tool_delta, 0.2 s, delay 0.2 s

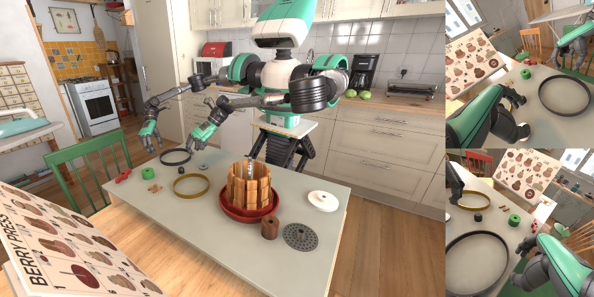R -325 442 883, 24 97 -8, -33 0 -94, 39, tips 15 20 124, 24 74 126, 6 74 125, -10 40 66, -21 39 60. L -118 401 786, -18 97 16, 78 4 63, 40, tips 15 -19 124, 23 -74 125, 6 -75 125, -10 -40 66, -21 -39 60. Base. Camera 595, -1 45 89, 100 3 0

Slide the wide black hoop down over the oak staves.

R500500500500500500501t500500500i500500500m500500500r500500500l500500500 L533496548508501451500t500500500i500500500m500501500r500500500l500500500 B500500500
